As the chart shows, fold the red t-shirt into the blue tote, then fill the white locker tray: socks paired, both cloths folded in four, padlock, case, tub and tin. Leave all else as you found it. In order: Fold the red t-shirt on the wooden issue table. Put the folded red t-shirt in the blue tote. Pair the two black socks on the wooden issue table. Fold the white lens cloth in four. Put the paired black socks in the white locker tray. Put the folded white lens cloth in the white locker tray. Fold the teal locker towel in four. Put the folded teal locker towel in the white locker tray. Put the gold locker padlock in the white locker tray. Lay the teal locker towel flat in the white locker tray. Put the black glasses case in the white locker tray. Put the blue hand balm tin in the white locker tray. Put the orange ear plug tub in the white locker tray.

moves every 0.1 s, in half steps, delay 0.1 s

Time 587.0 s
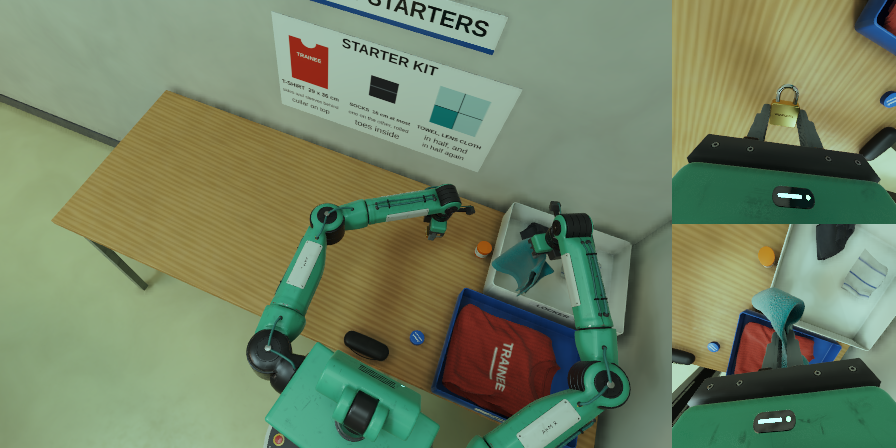C561 R666788379506599509599493511008e658750282 L598826419500600500482500402039e507773398

B550486456
B548487458
B544487461
B538489465
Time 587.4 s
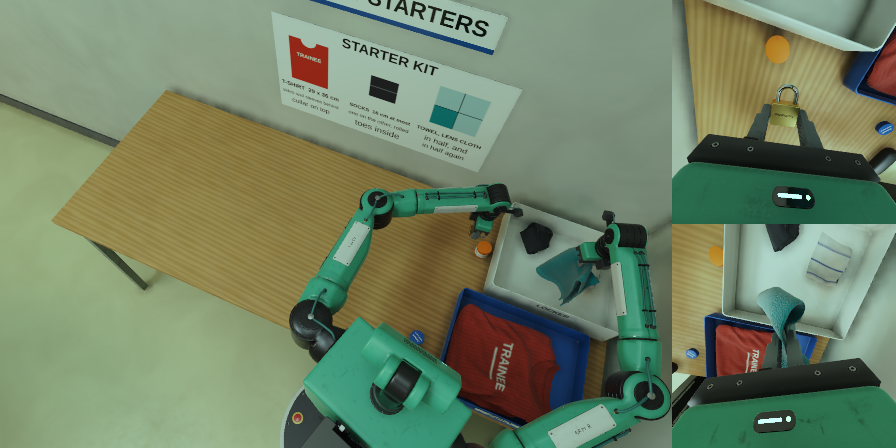C561 R698788371507599508600493498008e678750276 L636826420500600500469500405039e542773411

B532491471
B526493477
B519495484
B510498491
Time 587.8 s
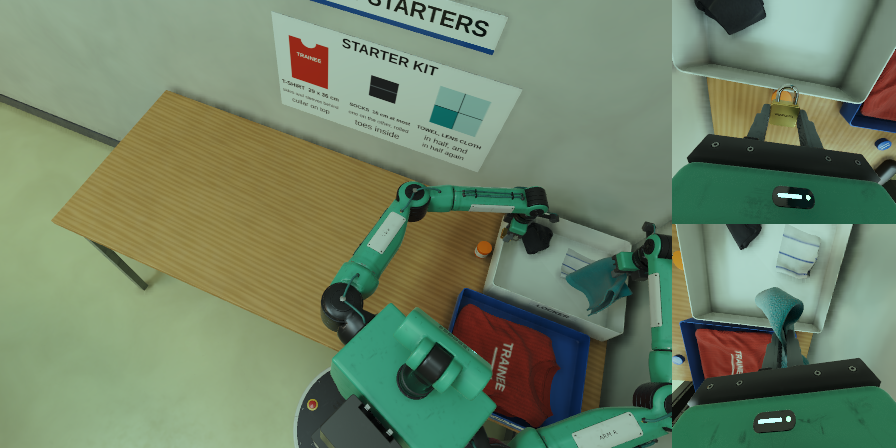C561 R719788363507599507599493489008e690750271 L662826417500600500461500408039e567773417

hold
hold
hold
hold
